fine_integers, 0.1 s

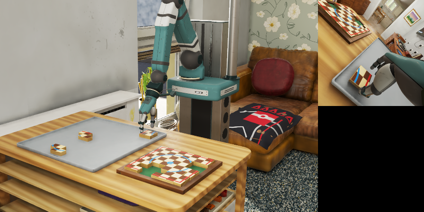R 462 20 46, 0 -2 -100, 100 4 0, 43, tips 15 7 125, 15 87 125, 7 43 74. Base. Camera 1786 1024 610, -79 -56 -27, -58 82 0
46249,1952,4612,21704,22544,-222,4344,1545,654,12473,1508,8675,12545,661,4320,7431,0,0,0

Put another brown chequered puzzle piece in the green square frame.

46244,1961,3414,21705,22557,-216,4339,1543,666,12475,1517,8739,12533,660,4321,7443,3,0,2
